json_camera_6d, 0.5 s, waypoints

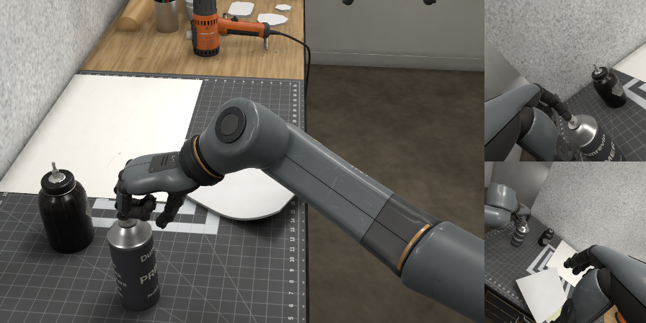R 215 -246 813, -1 80 60, -100 -6 6, 96, tips 17 -13 122, 29 106 124, 6 107 125, -18 107 121. L -138 76 781, -23 75 63, 97 23 8, 20, tips 17 -23 124, 26 -74 125, 6 -44 75, -13 -40 67. Camera 1587, 0 -80 -60
{"right": {"position": [0.215, -0.246, 0.813], "rotation": [-0.085, 0.597, -0.798, -0.996, -0.058, 0.063], "gripper": 0.096, "thumb": [0.017, -0.013, 0.122], "index": [0.029, 0.106, 0.124], "middle": [0.006, 0.107, 0.125], "ring": [-0.018, 0.107, 0.121]}, "left": {"position": [-0.138, 0.076, 0.781], "rotation": [0.085, -0.624, 0.776, 0.969, 0.232, 0.081], "gripper": 0.020, "thumb": [0.017, -0.023, 0.124], "index": [0.026, -0.074, 0.125], "middle": [0.006, -0.044, 0.075], "ring": [-0.013, -0.040, 0.067]}}

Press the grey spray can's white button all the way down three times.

{"right": {"position": [0.209, -0.245, 0.815], "rotation": [-0.086, 0.596, -0.798, -0.996, -0.054, 0.067], "gripper": 0.096, "thumb": [0.017, -0.013, 0.122], "index": [0.029, 0.106, 0.124], "middle": [0.006, 0.107, 0.125], "ring": [-0.018, 0.107, 0.121]}, "left": {"position": [-0.142, 0.067, 0.775], "rotation": [0.083, -0.617, 0.783, 0.976, 0.208, 0.060], "gripper": 0.016, "thumb": [0.017, -0.023, 0.124], "index": [0.026, -0.067, 0.125], "middle": [0.006, -0.043, 0.075], "ring": [-0.013, -0.040, 0.067]}}
